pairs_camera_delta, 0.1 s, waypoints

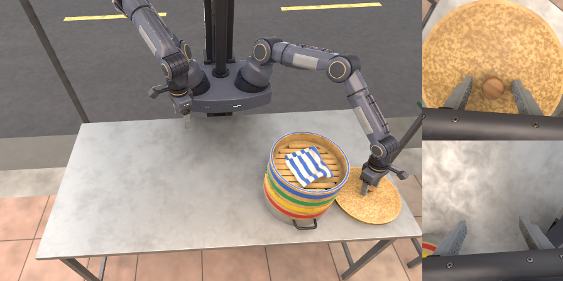R -106 -85 1044, 2 66 75, -47 -66 59, 80. L 635 191 1127, 13 76 64, -84 42 -33, 61. Base. Camera 1796, -2 -65 -76

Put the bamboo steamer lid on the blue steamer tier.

R: position x=-4 y=+0 z=+1 rotation rx=+0.1 ry=+0.4 rz=+0.6 | L: position x=+0 y=+0 z=+0 | base forward=+0 left=+0 turn_left=+0.0
